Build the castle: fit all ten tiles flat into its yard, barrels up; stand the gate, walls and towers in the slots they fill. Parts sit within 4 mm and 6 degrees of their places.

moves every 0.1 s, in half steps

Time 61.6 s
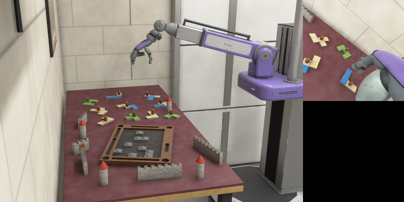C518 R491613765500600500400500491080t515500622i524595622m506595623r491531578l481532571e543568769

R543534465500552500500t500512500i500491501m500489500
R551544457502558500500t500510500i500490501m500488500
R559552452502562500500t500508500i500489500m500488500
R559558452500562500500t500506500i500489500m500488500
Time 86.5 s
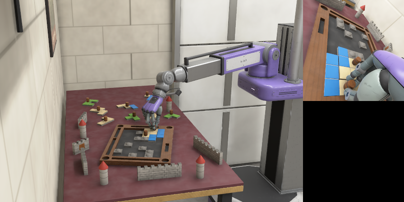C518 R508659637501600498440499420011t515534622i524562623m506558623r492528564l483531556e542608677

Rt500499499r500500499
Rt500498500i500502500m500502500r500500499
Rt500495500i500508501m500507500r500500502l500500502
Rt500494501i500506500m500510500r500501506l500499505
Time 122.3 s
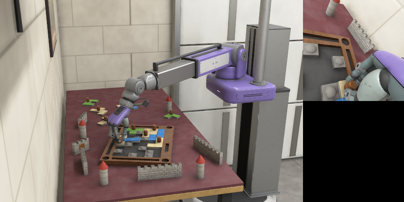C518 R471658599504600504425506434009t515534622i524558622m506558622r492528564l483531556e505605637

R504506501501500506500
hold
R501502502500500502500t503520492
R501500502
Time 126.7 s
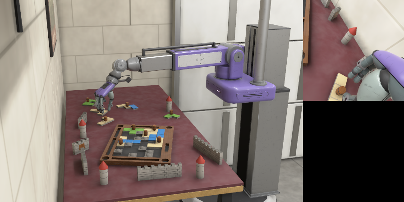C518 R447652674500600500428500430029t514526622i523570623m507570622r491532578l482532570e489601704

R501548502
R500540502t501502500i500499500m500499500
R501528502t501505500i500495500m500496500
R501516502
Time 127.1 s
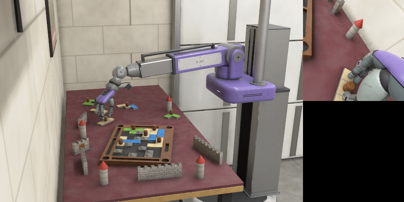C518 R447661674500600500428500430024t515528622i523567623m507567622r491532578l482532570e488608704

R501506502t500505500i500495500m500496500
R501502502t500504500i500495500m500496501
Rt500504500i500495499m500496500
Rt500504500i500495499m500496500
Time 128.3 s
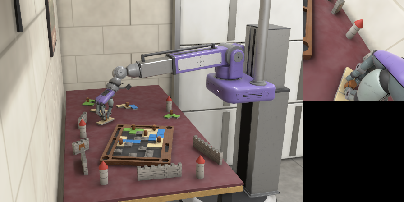C518 R447661674500600500428500430010t516536622i524561623m506561623r491531575l483531566e488609704

R516454483500496502500t501513495i499494499m499491497r500499496l501499496
R530450460499490504500r500499496l501499496
R546454435499486504500t501514494r500499496l500499496
R559458417499484504500t501515494i499494498m500491496r500499496
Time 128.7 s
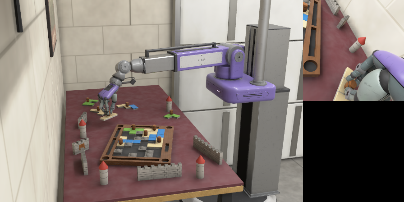C518 R454651664498600500433498426009t516536622i523561623m506560623r491529570l484530560e493601699

R564466410499484504500r500499496l500500498
R565470407497484503500t501516493i499492498m500490495r500500496l500501498
R565476407497486503500t501518492m500489495r500500496
R565480408497486503500t501519492i498491498r500500496
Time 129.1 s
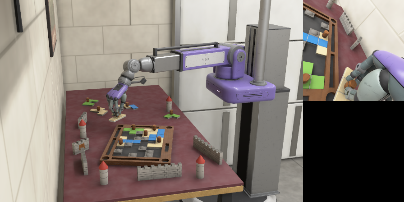C518 R467646644495600499441496419009t516537621i524561623m506560623r491529567l483531557e503597685

R567482407497486503500r500500496
R568484405498486501500
R568486405498486501500
R565488407497486503500
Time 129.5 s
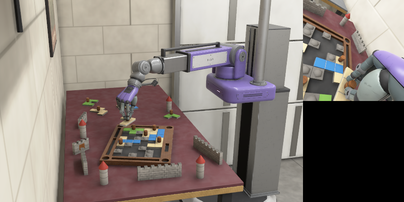C518 R480643625493600498450494414009t516537622i523560622m507560623r492529565l483531556e513595670

R565490407497486503500
R567494407497486503500
R567496407495486503500
R565500407496486501500
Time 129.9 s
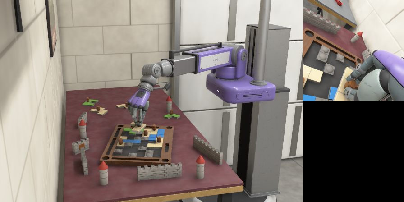C518 R492643607491599496457492410009t516537622i523560622m507560623r492529565l483531556e523595655

R566504405496484501500
R565508408497484503500
R564514412497482503500
R554524427495484503500
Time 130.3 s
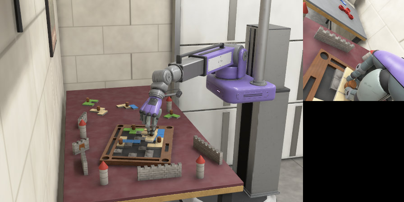C518 R506645586489599493470490405009t516537622i523560622m507560623r492529565l483531556e531597639

R540536446495488503500
R521538470498492501500
R509532488
R502520500
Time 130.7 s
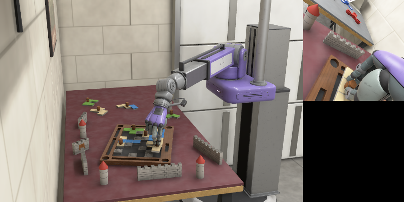C518 R510653580489599491474489404009t516537622i523560622m507560623r492529565l483531556e534604633

hold
hold
hold
R501504504499494504500
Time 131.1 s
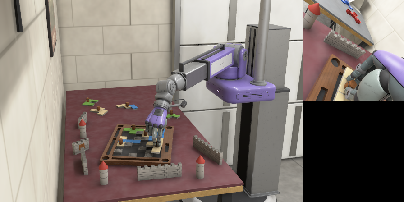C518 R511653580489599491475488404009t516537622i523560622m507560623r492529565l483531556e534605633

R503508505500490508500
R501510504501492506500
R501506502
R503504505
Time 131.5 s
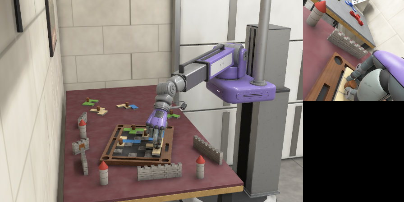C518 R511655580486599490479488403009t516537622i523560622m507560623r492529565l483531556e534607634

R506500508
R506498508
R503500505503500497500t500518492i499492498m499488494
R500502500506500493500
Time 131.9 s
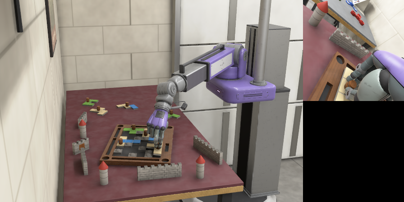C518 R512656581487599492479489403009t515536622i523560622m507560623r492529565l483531556e535607634

R496504499509500490500
R496508499509500488500
R496510499509500488500
R497510497508500492500
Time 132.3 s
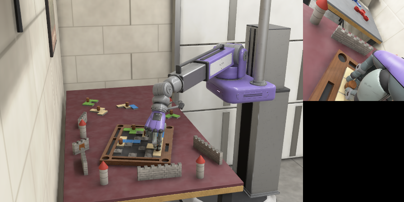C518 R511658581494600497479496402009t515536622i523560622m506559622r492529565l483531556e531607631

R497506497506500493500
R499504498
hold
hold
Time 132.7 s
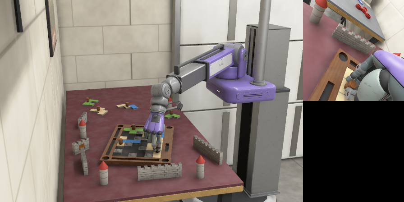C518 R510659580497600500479499402009t515536622i523560622m506559622r492529565l483531556e529607629

hold
Rt501510497i500497499m500494498r500500499
Rt500501500i500501500m500501500r500500501l500500501
Rt500499500r500500499l500500499
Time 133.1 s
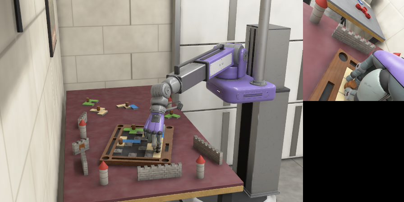C518 R510659580497600500479499402010t515535622i524561622m507560623r492529565l483531556e529607629

Rr500500499l500500499
Rt500499499i499500500m500500499r500500499l501500500
Rt500499500i500501501m500501500l500500501
Rt500495500i500505501m500505500r500500501l500500502
R500496502t500492500i500507500m500508500r500500505l499500505
Rt500494500i500505500m500508500r500499506l500500506
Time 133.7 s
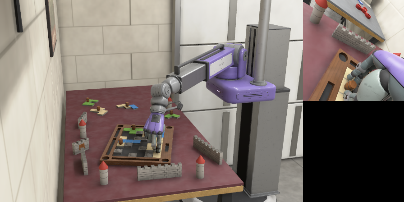C518 R510659580497600500479499402023t515529622i523567623m506567622r492529568l482531559e529607629

Rm500503500r500502508l500500507
Rr500502508l500501509
R501496502t500499500i500501499l500501508
R501484502t500499500i500502500m500501500r499501504
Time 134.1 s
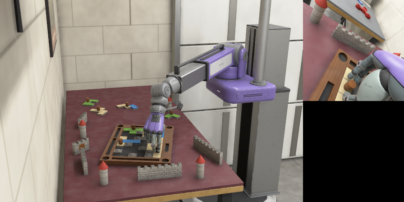C518 R510659580497600500479499402027t515527622i523568623m506569622r492530576l482532567e529607629

R499470504t500499500
R492458517500508500500l500500502
R482456533500520500500
R468464558500538500500
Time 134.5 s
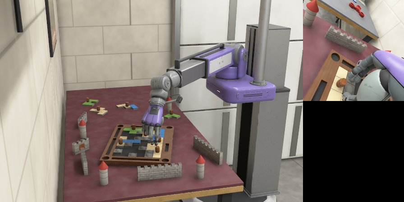C518 R508651584497600500470499405029t515526622i523570623m506570622r491531579l482532570e529601632

R457474578500552500500
R447478594500558500500
R443482600500556500500
R441486603500552500500
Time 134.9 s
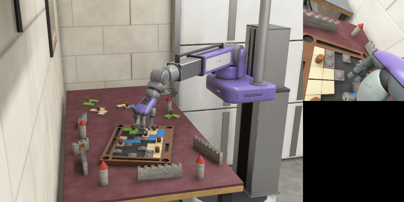C518 R497647603498600500436499423029t515526622i523570623m506570622r491531579l482532570e529598645

R440490605502550500500
R440490605502548500500
R440490605502548500500
R440492605501546502500
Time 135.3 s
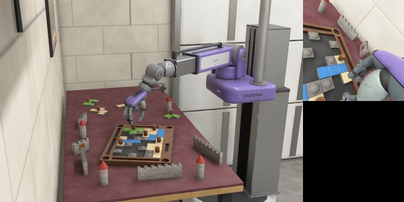C518 R485646624499600501414500449029t515526622i523570623m506570622r491531579l482532570e526596658

R438492607501546502500
R440494607502544500500
R440494607500544500500
R440494605500542500500
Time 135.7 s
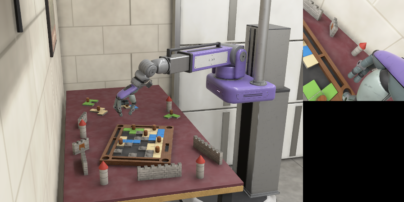C518 R473645645499600501403500478029t515526622i523570623m506570622r491531579l482532570e520595669

R438494607502542500500
R438496607502544500500
R439498609502544500500
R440498607502542500500
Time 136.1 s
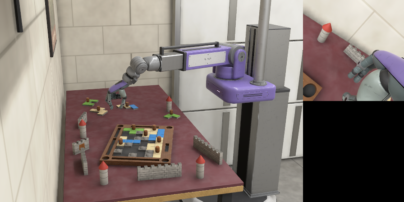C518 R461644666500600501400500507029t515526622i523570623m506570622r491531579l482532570e511595680

R440498607502542500500
R440498605502542500500
R439498609502544500500
R440498607500544502500
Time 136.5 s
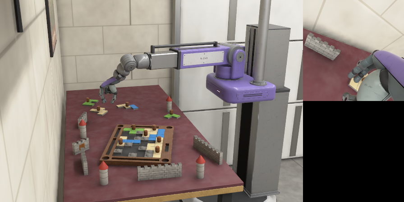C518 R448644687500600501407500536029t515526622i523570623m506570622r491531579l482532570e500594690

R440500607500544502500
R440502607502544500500
R438502607502544500500
R438502607502546500500
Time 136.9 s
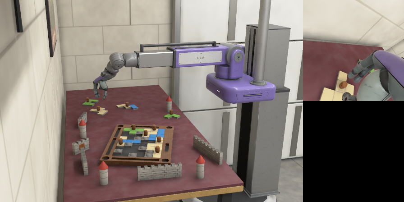C518 R438645706500600500420500560029t515526622i523570623m506570622r491531579l482532570e486595701

R440502607500548500500
R440504605500550500500
R440506607502552500500
R440508605502554500500
